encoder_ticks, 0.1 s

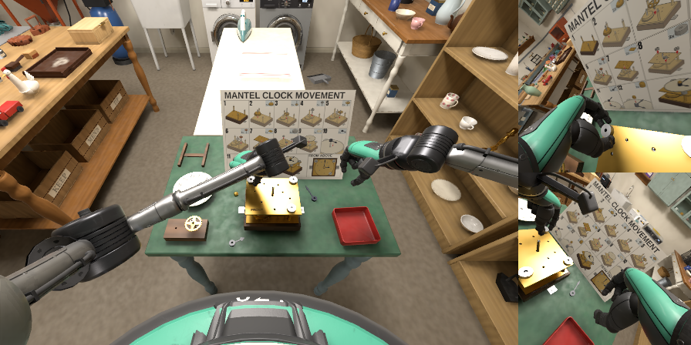R joints 47 76 -68 121 50 -46 36, 428 -241 1034, 1 1 -100, 94 34 1, 17, tips 15 24 124, 15 69 125, 6 44 74, -9 40 66, -22 39 59. L joints 40 13 -65 90 4 -101 93, 466 23 969, 0 0 -100, -81 -59 0, 21, tips 15 -28 125, 24 -63 125, 6 -64 126, -10 -40 59, -22 -41 54. Torso joints 437. Base. Head 0 52. Camera 77 -1 1490, 62 0 -78, 0 -100 0
2583,2914,1278,3429,2617,1530,2456,17,15,24,124,15,69,125,6,44,74,-9,40,66,-22,39,59,2504,2190,1307,3072,2089,899,3108,21,15,-28,125,24,-63,125,6,-64,126,-10,-40,59,-22,-41,54,437,0,0,2048,2049,2634

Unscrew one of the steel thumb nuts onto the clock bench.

2584,2914,1279,3430,2620,1529,2454,17,15,24,124,15,69,125,6,44,74,-10,40,65,-21,39,59,2525,2328,1265,3184,2185,1117,2870,27,15,-24,125,24,-68,125,6,-69,126,-10,-40,60,-21,-41,54,435,0,0,2048,2048,2634
